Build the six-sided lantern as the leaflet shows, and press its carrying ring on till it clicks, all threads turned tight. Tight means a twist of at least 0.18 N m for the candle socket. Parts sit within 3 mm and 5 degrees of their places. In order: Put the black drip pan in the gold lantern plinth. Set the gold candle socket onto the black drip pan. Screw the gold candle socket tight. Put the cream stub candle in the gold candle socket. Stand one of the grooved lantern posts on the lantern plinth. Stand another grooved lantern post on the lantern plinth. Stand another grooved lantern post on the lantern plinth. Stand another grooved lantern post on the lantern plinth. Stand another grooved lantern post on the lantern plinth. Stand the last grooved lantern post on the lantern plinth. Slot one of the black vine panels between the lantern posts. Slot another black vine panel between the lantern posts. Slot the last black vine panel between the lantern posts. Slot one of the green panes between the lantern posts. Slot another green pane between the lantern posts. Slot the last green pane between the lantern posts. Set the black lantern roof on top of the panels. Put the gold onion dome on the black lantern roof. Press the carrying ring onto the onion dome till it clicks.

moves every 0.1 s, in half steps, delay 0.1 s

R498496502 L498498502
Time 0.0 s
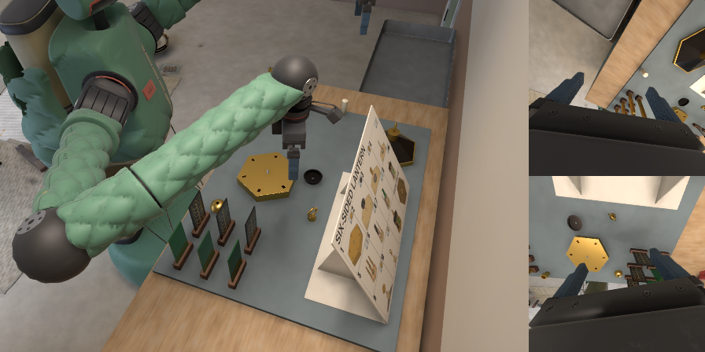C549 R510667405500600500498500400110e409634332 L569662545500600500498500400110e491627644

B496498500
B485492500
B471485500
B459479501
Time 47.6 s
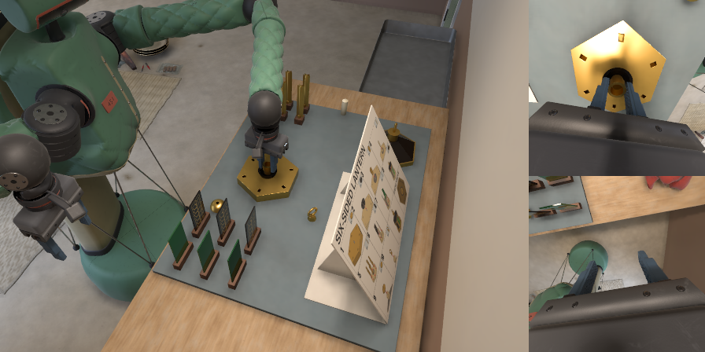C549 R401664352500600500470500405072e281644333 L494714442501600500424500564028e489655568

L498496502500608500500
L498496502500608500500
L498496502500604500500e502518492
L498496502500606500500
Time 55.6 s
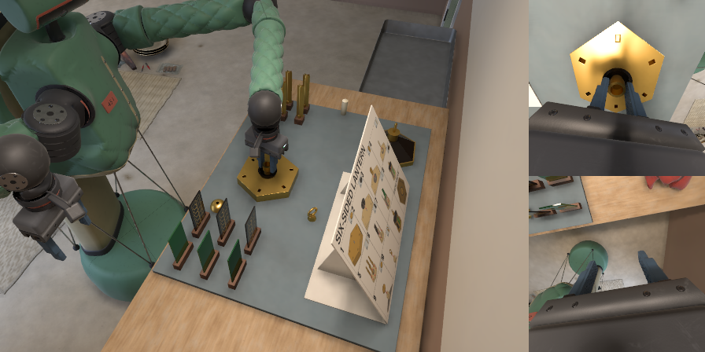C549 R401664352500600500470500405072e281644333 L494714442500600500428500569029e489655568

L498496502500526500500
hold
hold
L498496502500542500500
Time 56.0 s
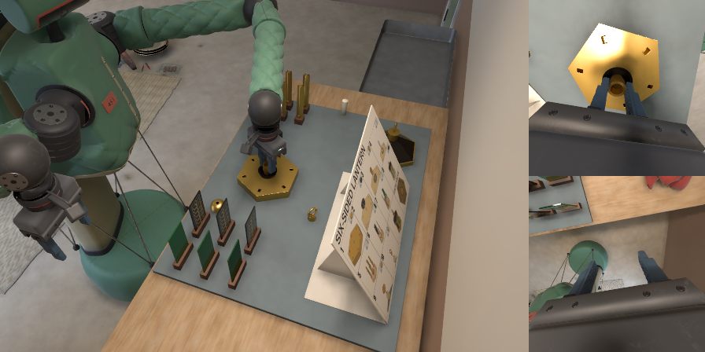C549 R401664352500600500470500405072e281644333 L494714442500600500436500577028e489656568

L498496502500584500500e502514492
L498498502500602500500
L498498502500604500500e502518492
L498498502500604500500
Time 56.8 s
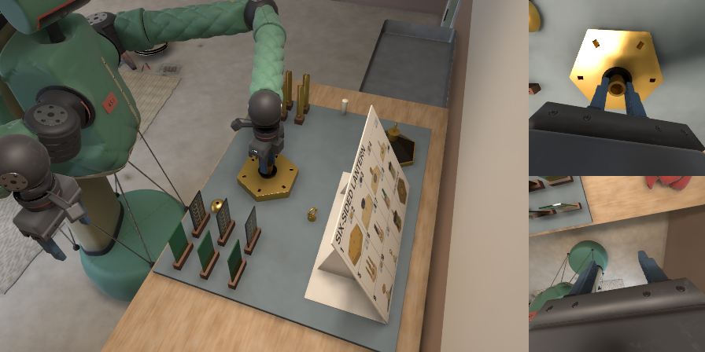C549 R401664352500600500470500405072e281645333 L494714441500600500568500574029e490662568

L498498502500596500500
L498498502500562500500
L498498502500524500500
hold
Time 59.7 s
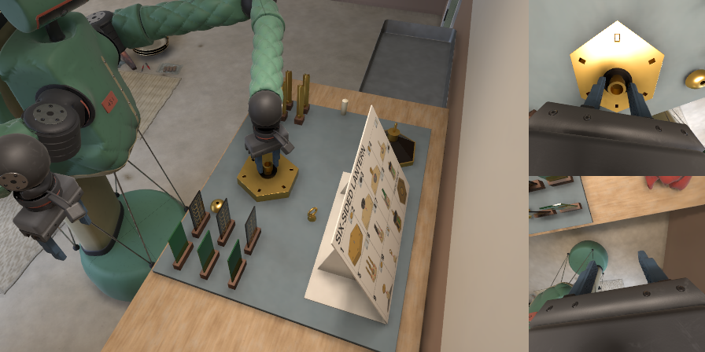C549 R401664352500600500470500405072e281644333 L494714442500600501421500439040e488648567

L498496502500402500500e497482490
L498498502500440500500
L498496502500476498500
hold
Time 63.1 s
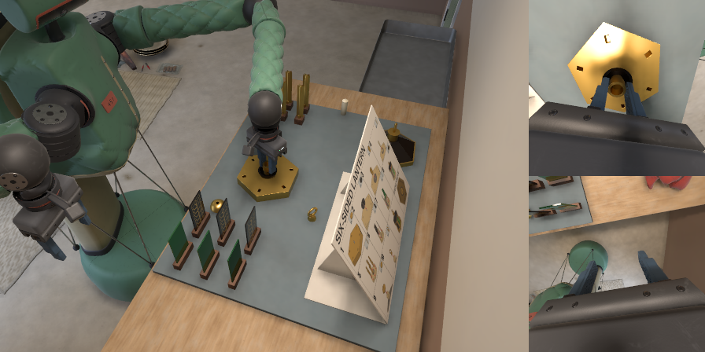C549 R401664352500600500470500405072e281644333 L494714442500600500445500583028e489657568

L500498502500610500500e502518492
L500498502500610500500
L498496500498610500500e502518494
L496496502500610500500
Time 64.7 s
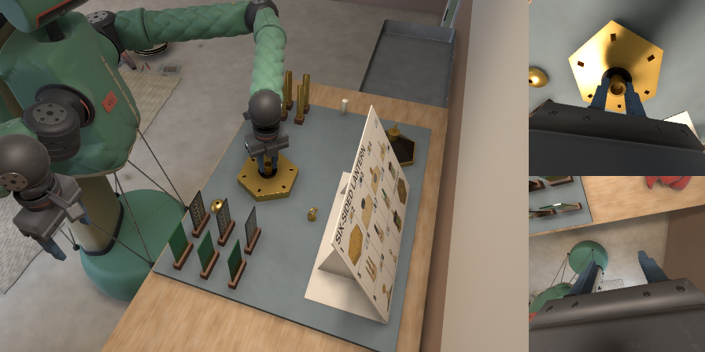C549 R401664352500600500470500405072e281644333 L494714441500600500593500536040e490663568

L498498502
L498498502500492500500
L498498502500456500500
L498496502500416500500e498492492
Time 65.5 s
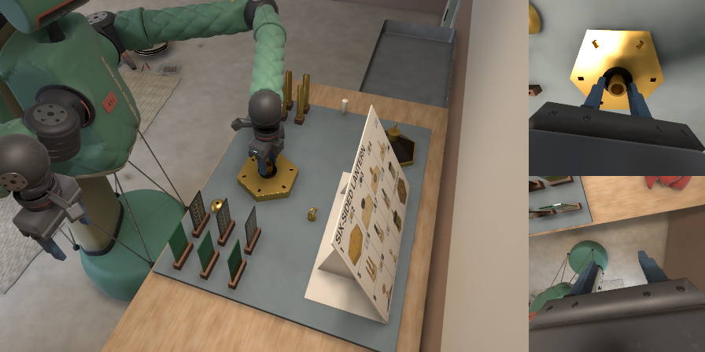C549 R401664352500600500470500405072e281643333 L494714441500600500537500593040e490660568

L498496502500392500500e499490488
L498496502500392500500
L498496502500392500500
L498496502500392500500e498486492
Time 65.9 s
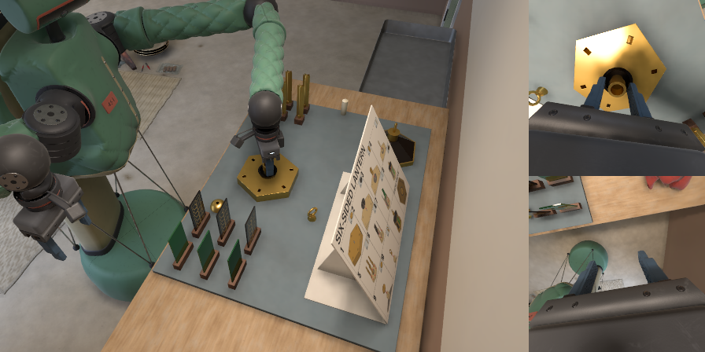C549 R401664352500600500470500405072e281644333 L494714441500600500460500592040e489657568

L498498502500392500500
L498496502500394498500
L498498502500392500500e499488490
L498496502500394500500
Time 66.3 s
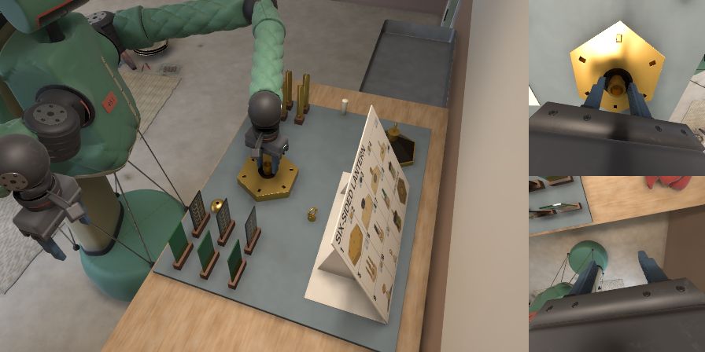C549 R401664352500600500470500405072e281644333 L494714441500600501406500534040e489653568

L498496502500394500500
L498498502500392500500e499488490
L498498502500394500500
L498496502500394498500e497480490
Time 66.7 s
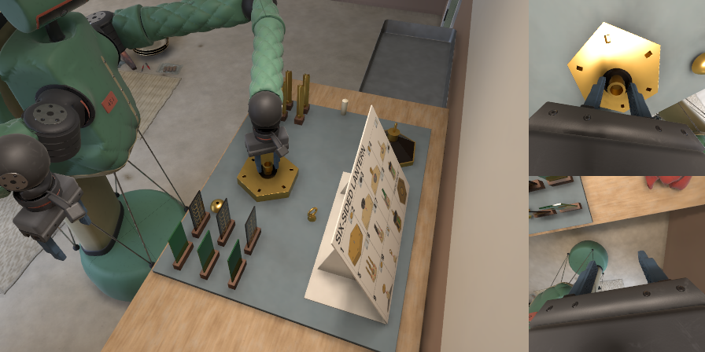C549 R401664352500600500470500405072e281643333 L494714441500600501410500456040e488650567

L498496502500394498500
L498496502498402500500e497484490
L498498502498436500500
L500496502500476500500
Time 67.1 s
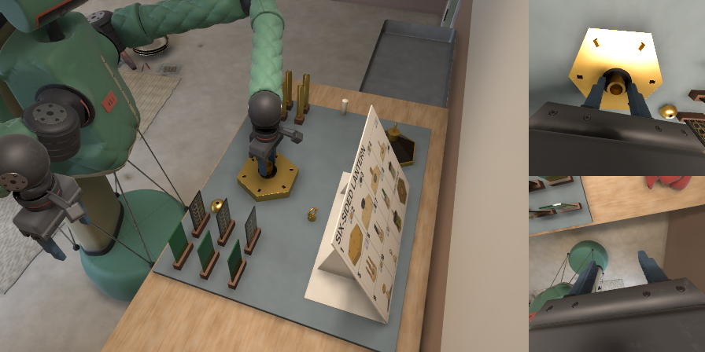C549 R401664352500600500470500405072e281643333 L494714442500600500463500407040e487645567

L498496502
L498496502500502500460
hold
hold
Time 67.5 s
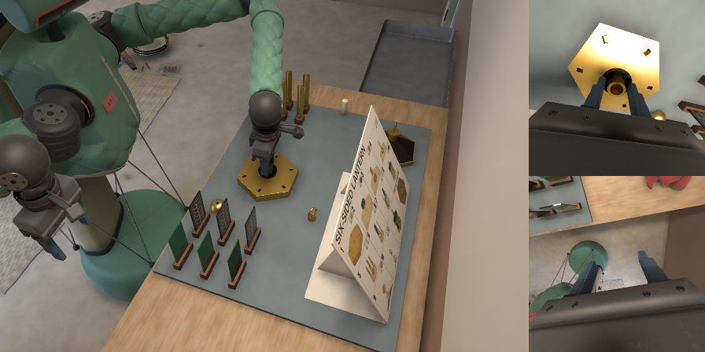C549 R401664352500600500470500405072e281643333 L494714441500600501467500406040e487645567

L498498502
hold
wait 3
L498498502500544500500
L498498502500588500500e504522492
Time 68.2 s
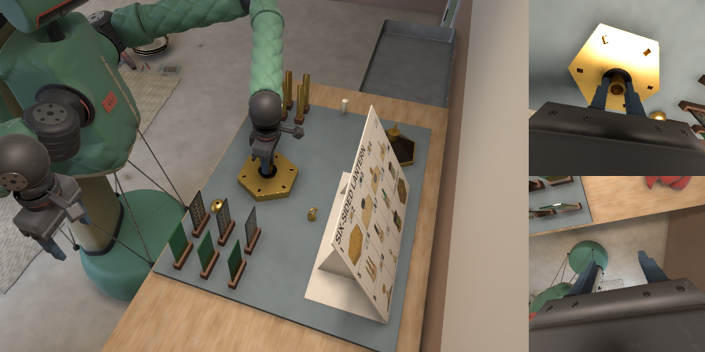C549 R401664352500600500470500405072e281643333 L494714442500600500463500407028e487646567

L498498502500606500500
L498498502500612500500e504524490
L498498502500610500500
L498498502500608500500
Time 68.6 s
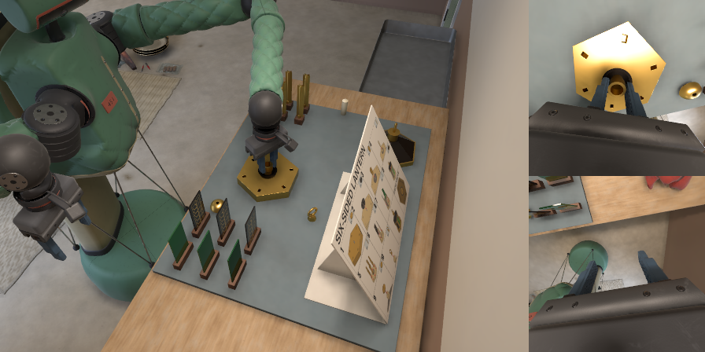C549 R401664352500600500470500405072e281643333 L494714441500600500409500459029e488651568

L498498502500610500500e504524492
L498498502500608500500
L498498502500608500500e502518492
L498498502500602500500
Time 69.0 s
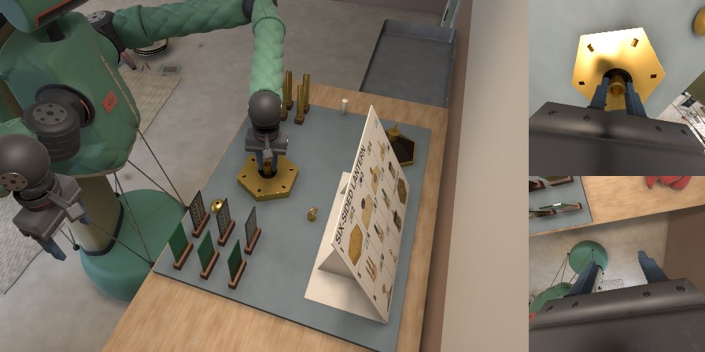C549 R401664352500600500470500405072e281643333 L494714441500600500407500537029e489654568

L500496502500564500500
hold
hold
L500496502500502500500
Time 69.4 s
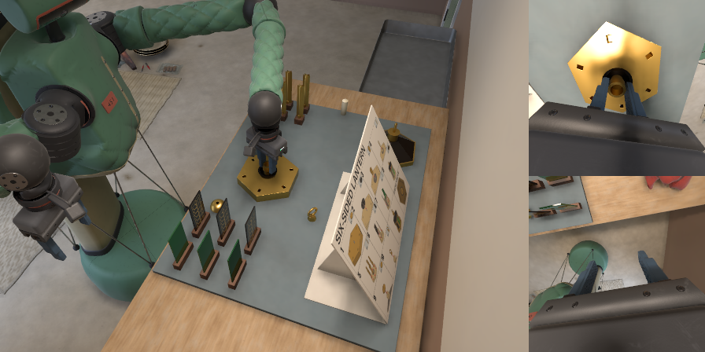C549 R401664352500600500470500405072e281644333 L494714442500600501428500569028e489656568

hold
hold
L498496502498544500500
L498496502498588500500e502514492
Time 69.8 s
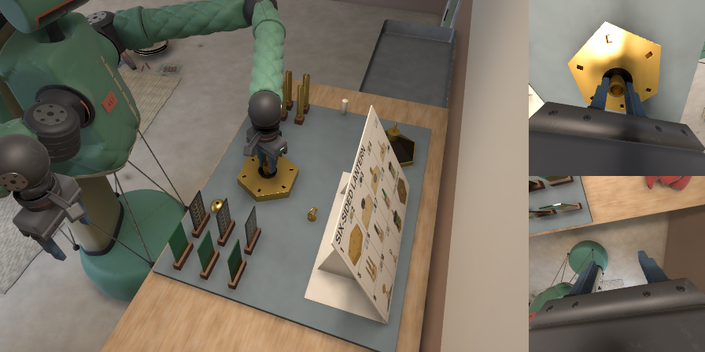C549 R401664352500600500470500405072e281644333 L494714442500600501431500572028e489657568

L498498502500606500500
L498498502500608498500
L498498502500608500500e502518494
L498498502500608500500
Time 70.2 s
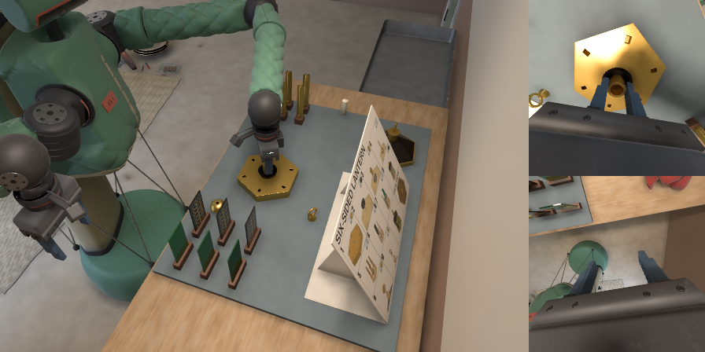C549 R401664352500600500470500405072e281643333 L494714442500600500501500600029e490660568

L498498502500610500500e501512488
L498498502500610500500
L498496500500610500500
L498496500500600500500e502514492
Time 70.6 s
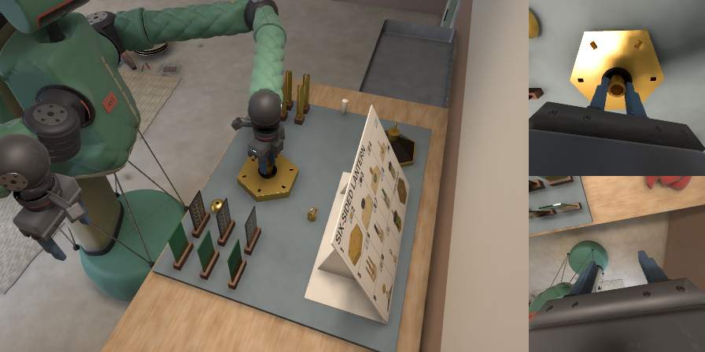C549 R401664352500600500470500405072e281644333 L494714442500600500573500568029e490663568

Re508498494 L498496502498564500500
L498496502498526500500
hold
L498498502
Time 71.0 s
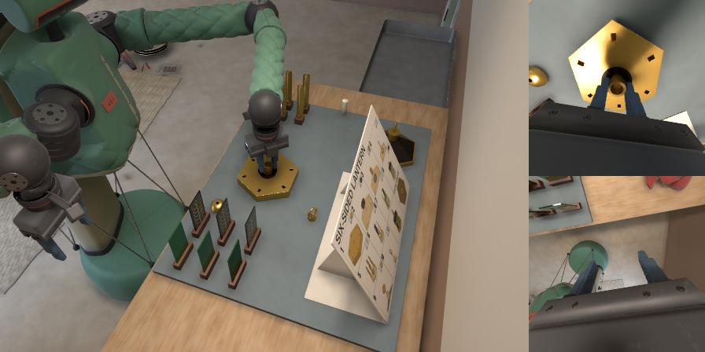C549 R401664352500600500470500405072e281644333 L494714441500600499593500536028e490664568

L498498502500502500512
hold
hold
hold
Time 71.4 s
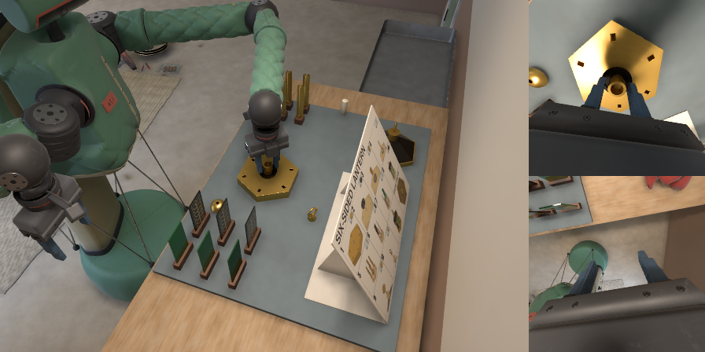C549 R401664352500600500470500405072e281644333 L494714441500600500593500536040e490664568

L498496502500492500500
L498496502500454500500e499490490
L498496502500416500500
L498496502500398500500
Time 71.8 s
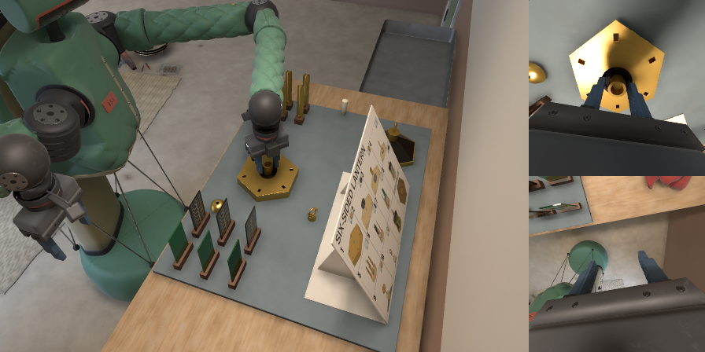C549 R401664352500600500470500405072e281645333 L494714441500600500583500556040e490662568

L498496502500394500500e500492492
L498498504500392500500
L498496504500392500500e499486490
L498500502500394500500
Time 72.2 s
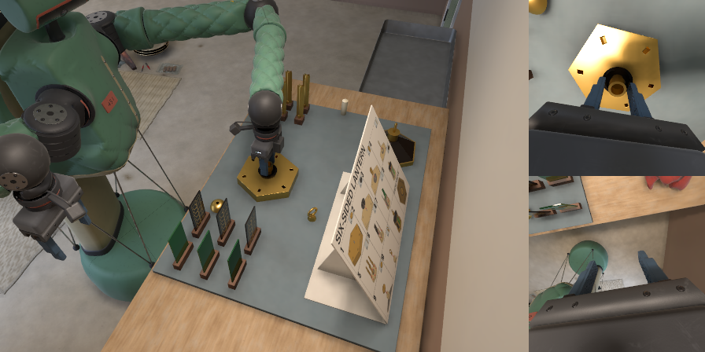C549 R401664352500600500470500405072e281643333 L494714442500600500528500596040e490660568

L500496500500394498500
L500496502500392500500e499486490
L498496502500392500500
L498496502500394500500
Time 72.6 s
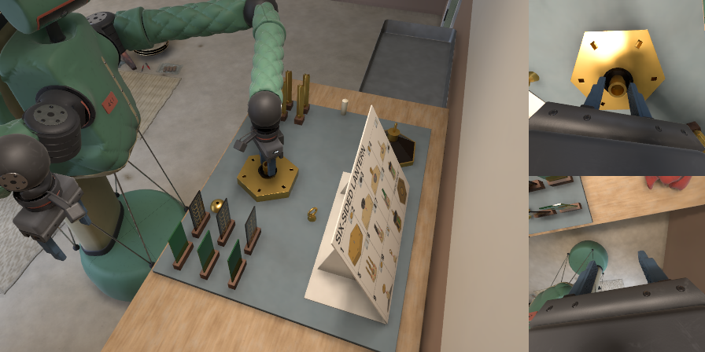C549 R401664352500600500470500405072e281644333 L495714442500600500441500581040e489656568

L496496502500394500500e499488490
L498496502500394500500
L498496502500394500500
L498498502500394500500e499488490
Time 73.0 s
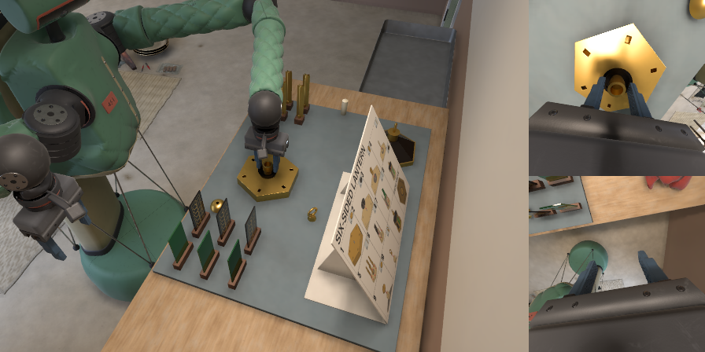C549 R401664352500600500470500405072e281644333 L494714441500600500401500515040e489653568

L498498502500394500500
L498496502500394500500e497480490
L498498502500392500500
L498494502500392498500
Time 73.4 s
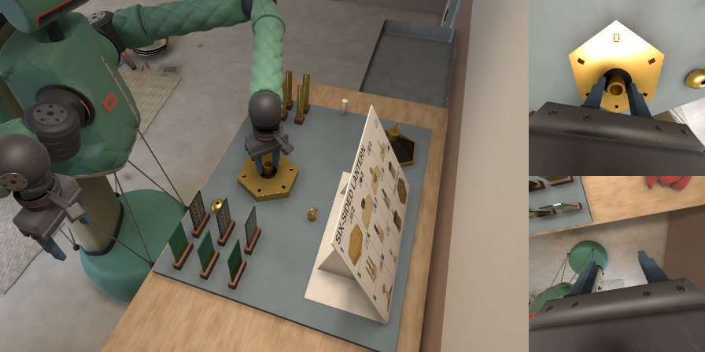C549 R401664352500600500470500405072e281644333 L494714442500600501421500439040e488648567

L498498502500400500500e497482490
L498498502500438500500
L498496502500480500500
hold
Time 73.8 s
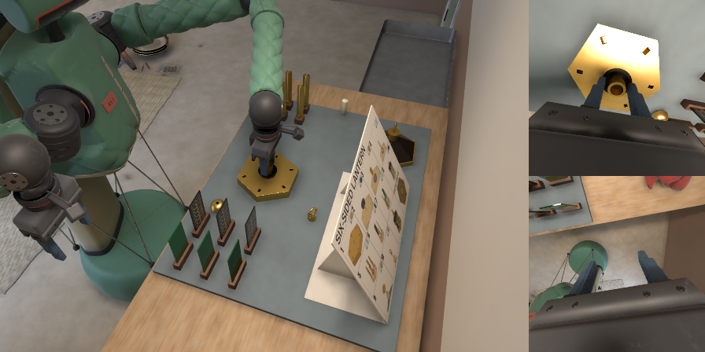C549 R401664352500600500470500405072e281644333 L494714442500600501466501406040e487645567

L500496502498500500460
hold
hold
hold
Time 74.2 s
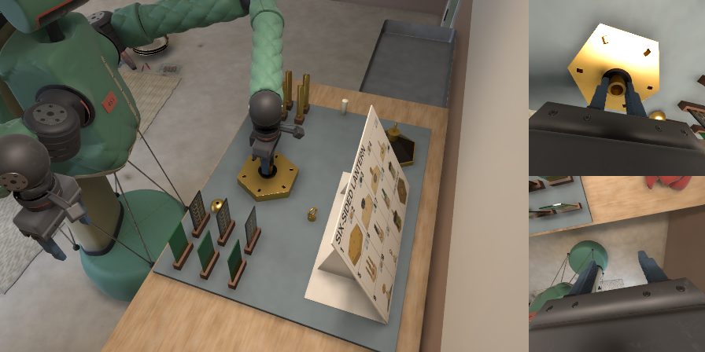C549 R401664352500600500470500405072e281644333 L494714442499600500467500405028e487645567

hold
hold
L498498502500544500500
L498498502500590500500
L498498502500606500500e504524490
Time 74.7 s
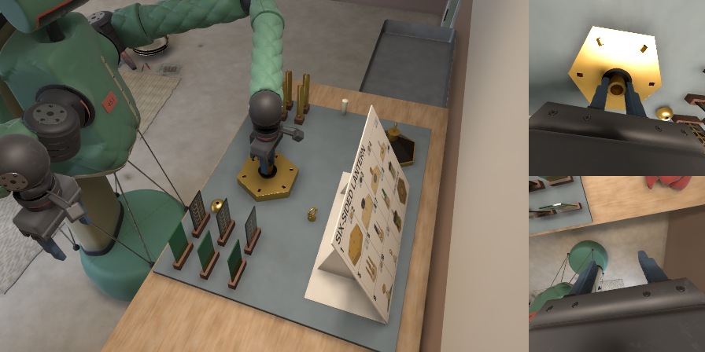C549 R401664352500600500470500405072e281644333 L494714442500600500439500420029e488648567

L498498502500608500500
L498498502500610500500
L498498502500610500500e504524492
L498498502500610500500
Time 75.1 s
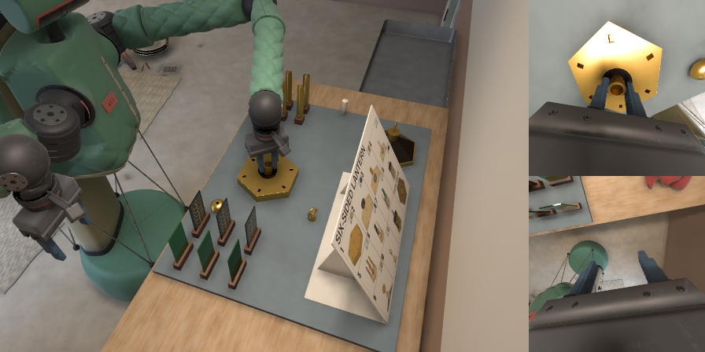C549 R401664352500600500470500405072e281644333 L494714441500600501401500487029e488652567

L498496502500610500500e504524492
L498496502500608500500
L498498502498604500500e502518494
L500498502500566500500
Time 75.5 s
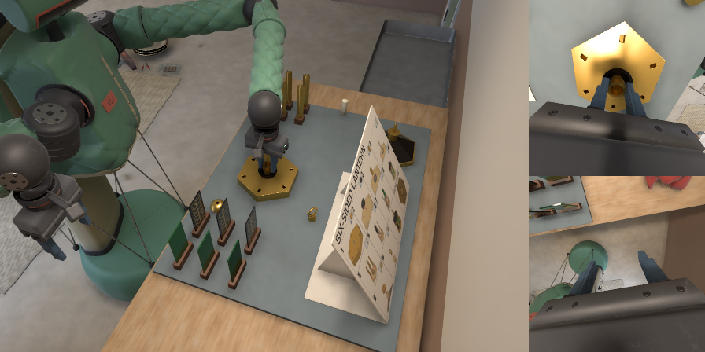C549 R401664352500600500470500405072e281644333 L494714441500600500421500561029e489656568

L500498502500526500500
hold
hold
L498498502500544500500
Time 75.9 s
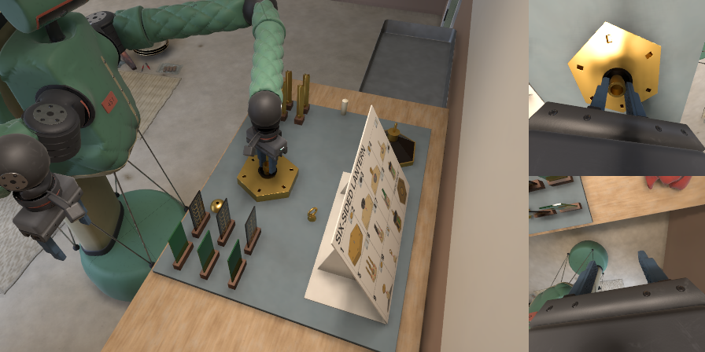C549 R401664352500600500470500405072e281644333 L494714442500600500428500570028e489656568

L498498502500590500500e502518492
L498498502500608500500
L500496502500608500500e502518494
L500496502500610500500
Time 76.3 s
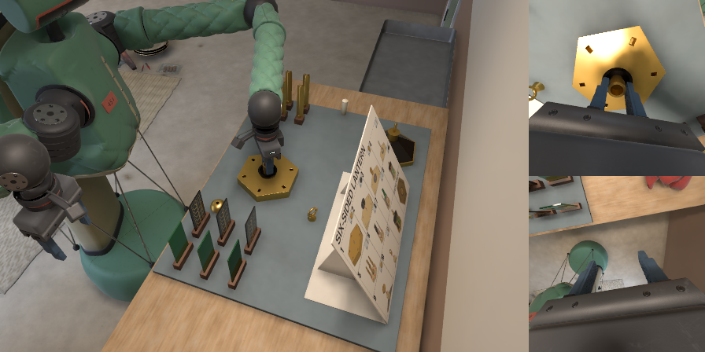C549 R401664352500600500470500405072e281644333 L494714442500600500491500600029e489659568

L498496500498610500500e502516494
L496498502500610500500
L496498502500608500500e501512490
L498498502500610500500
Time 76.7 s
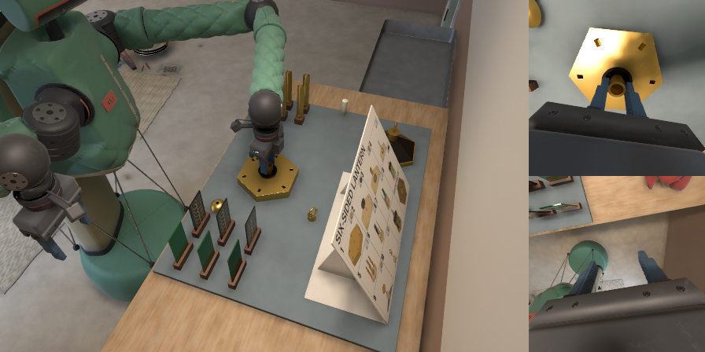C549 R401664352500600500470500405072e281643333 L494714442500600500566500575029e490662568

L498496500500602500500
L498496500500564500500e501506490
L498496502498524500500
hold
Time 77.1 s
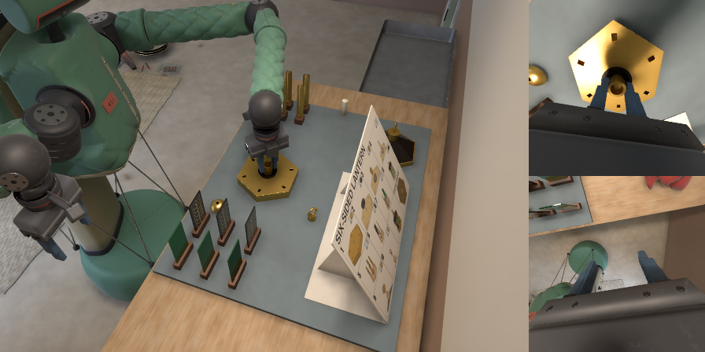C549 R401664352500600500470500405072e281644333 L494714441500600500593500537028e490663568

hold
L498496502500502500512
hold
hold
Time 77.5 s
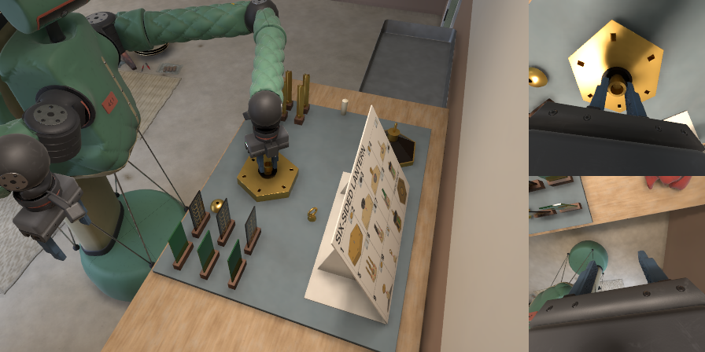C549 R401664352500600500470500405072e281644333 L494714441500600500593500536039e490663568

hold
hold
L498498502
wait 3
L498476502
L500452504
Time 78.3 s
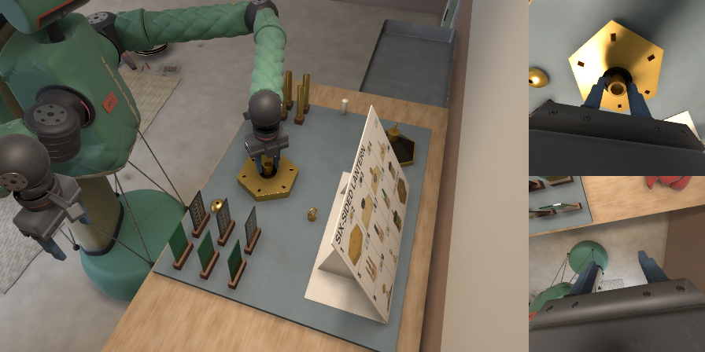C549 R401664352500600500470500405072e281644333 L494714441500600500593500536040e490662568

L505426510500498500500
L513412521500494500500e496460504
L532420540500488500500e495460522
L551438559500484500500e494470540
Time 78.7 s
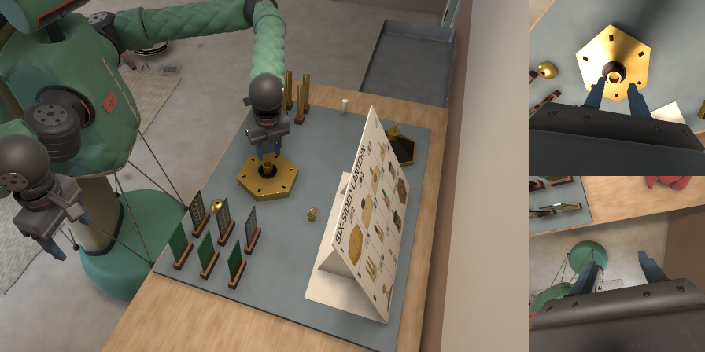C549 R401664352500600500470500405072e281643333 L497698444500600500592500538040e489654572

L562468571500482500500e496492546
L566482577500478500500e495500552
L568488578500478500500e495504550
L568490578500478500500e493502550
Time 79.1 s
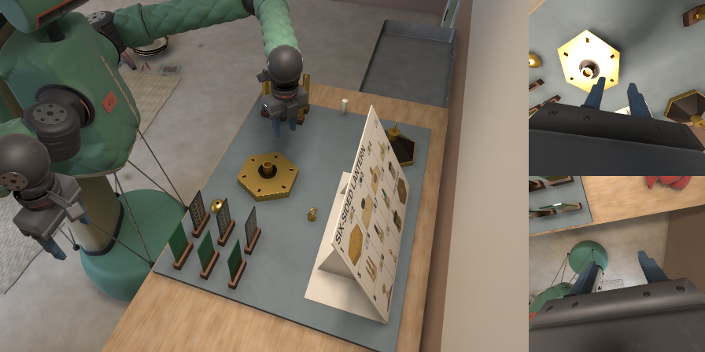C549 R401664352500600500470500405072e281644333 L509692457500600500587500550040e488652582

L568492578500478500500e492500548
L568492580500478498500
L566492577500478498500
L568490580502478500500
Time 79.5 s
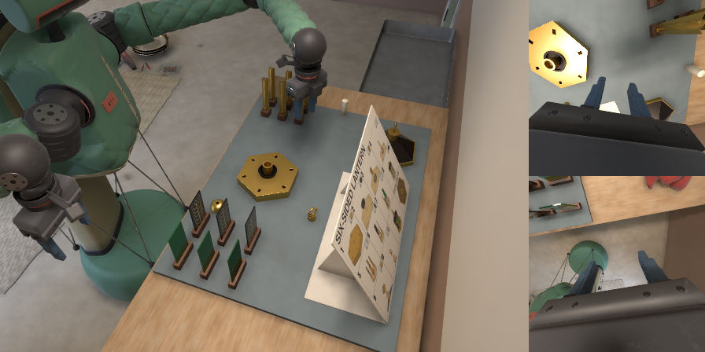C549 R401664352500600500470500405072e281644333 L526691476500600499576500565040e485652597

L570490580502478500500
L566492577500478500500e492500530
L566492577500478500500e493498526
L570490580500478498500e493500524
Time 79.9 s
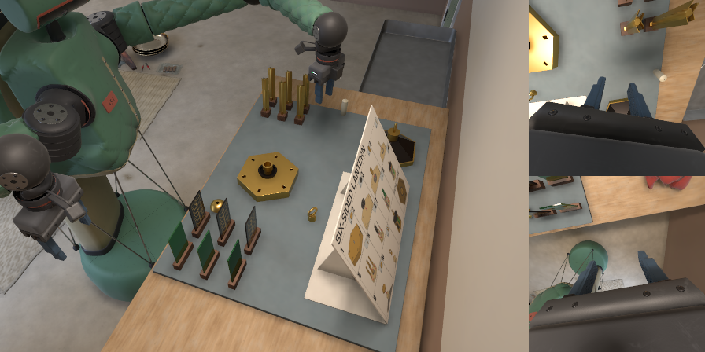C549 R401664352500600500470500405072e281644333 L541689493499600500564501577040e482652605

L568498578500480498500e495504518
L562508573500480500500
L551534561500484500500
L536558542500488498500
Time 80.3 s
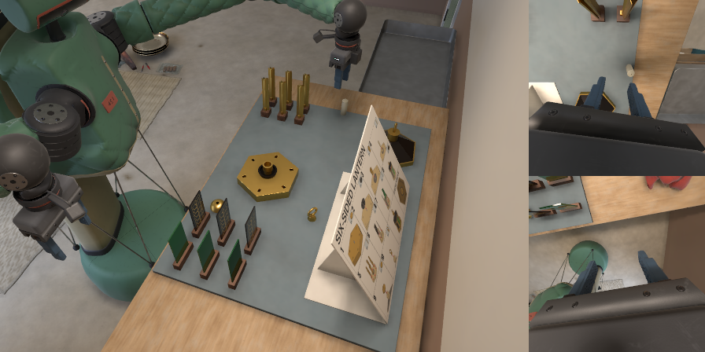C549 R401664352500600500470500405072e281644333 L556691509499600500551501586040e481655611

L519558525
L505544510
L498524502500500500500e504510492
hold
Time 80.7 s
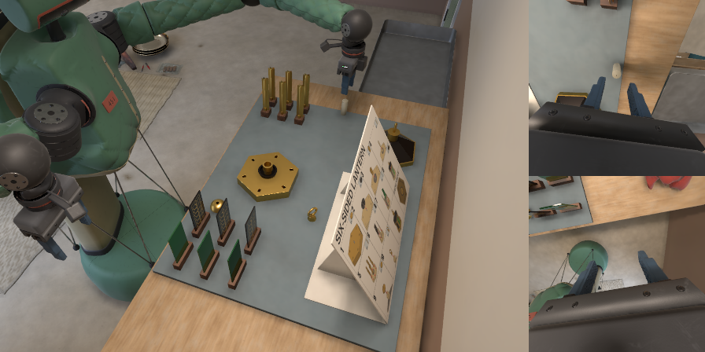C549 R401664352500600500470500405072e280644333 L559703514500600500548500588040e481660612

hold
hold
L498516502
L498534502
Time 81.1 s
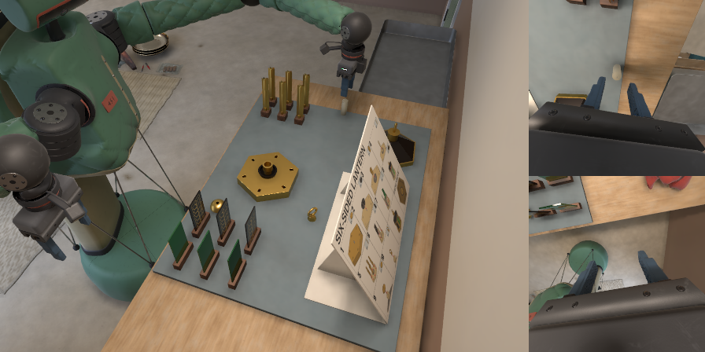C549 R401664352500600500470500405072e281644333 L559703513500600500548500588040e481660613

L498542504
L498544504
L498540502
L498532502
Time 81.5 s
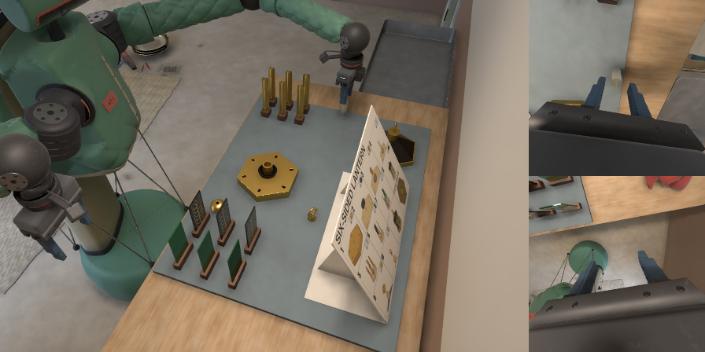C549 R401664352500600500470500405072e281644333 L559712514500600500548500588040e481664613

L498518502
L498504502
hold
L498496502500500500496
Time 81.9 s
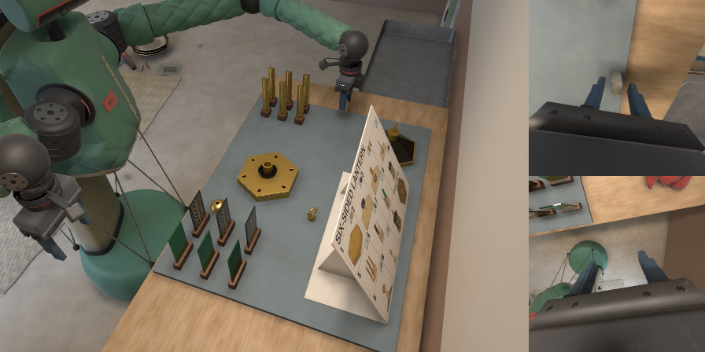C549 R401664352500600500470500405072e280644333 L559717513500600500548500588040e481667613

hold
L498496502500500500496
hold
L498496502500500498496
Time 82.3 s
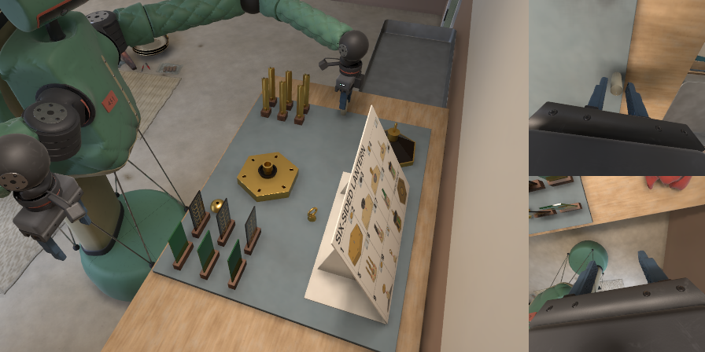C549 R401664352500600500470500405072e281644333 L559716514500600500548500588033e481667613

hold
L498498502500500500496
hold
L498498502500500500496
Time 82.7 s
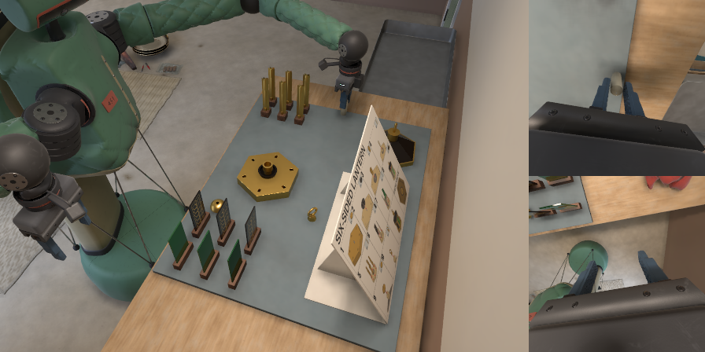C549 R401664352500600500470500405072e281644333 L559717513500600500548500588025e481667613

hold
L498496502500500500496
hold
L498496502500500500496
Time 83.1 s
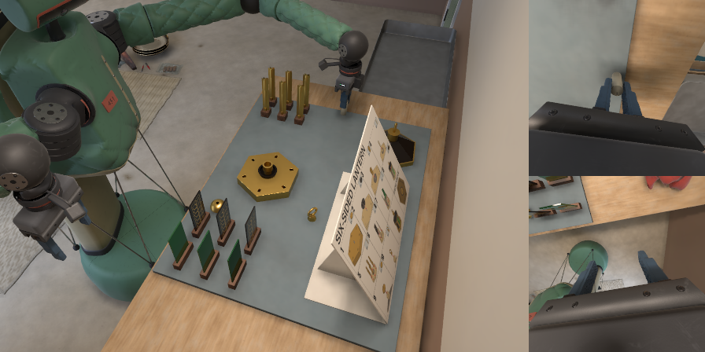C549 R401664352500600500470500405072e281644333 L559716514500600500548500588018e481667613

hold
L498496502500500500496
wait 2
L498476500e503490490
L496452500e503478488
L486426491e503464484
L475416479e503462480
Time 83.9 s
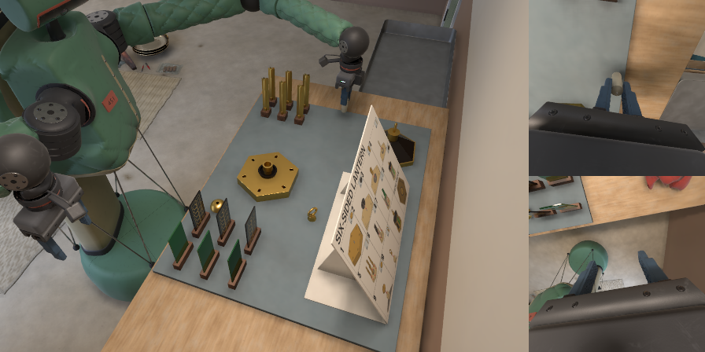C549 R401664352500600500470500405072e280644333 L559710513500600500548500588018e481662613

L460420458e505464472
L445442441e508476466
L435462433e510482462
L432472428e510488462
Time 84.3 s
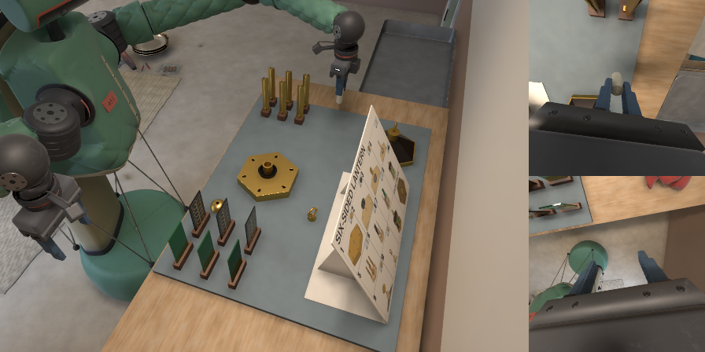C549 R401664352500600500470500405072e281644333 L550696503500600501548499588018e482655608

L430478428e512492457
L428478426e510490456
L428478426e510488452
L430478426e511488448
